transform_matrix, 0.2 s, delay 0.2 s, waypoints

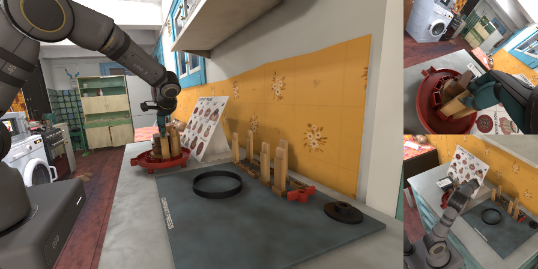R 432 297 147, -3 15 -99, -1 99 15, 4, tips 13 31 104, 17 47 105, 3 48 105. Base. Camera 356 -433 282, 29 93 -20, 95 -31 -8
matrix: -0.999 -0.014 -0.035 0.432 -0.019 0.988 0.152 0.297 0.032 0.152 -0.988 0.147; gripper: 0.004; thumb: 0.013 0.031 0.104; index: 0.017 0.047 0.105; middle: 0.003 0.048 0.105
base: 0.000 0.000 0.000

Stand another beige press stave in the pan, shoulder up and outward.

matrix: -0.999 -0.014 -0.035 0.432 -0.019 0.988 0.152 0.297 0.032 0.152 -0.988 0.148; gripper: 0.005; thumb: 0.012 0.030 0.104; index: 0.017 0.049 0.105; middle: 0.003 0.049 0.105
base: 0.000 -0.001 0.000
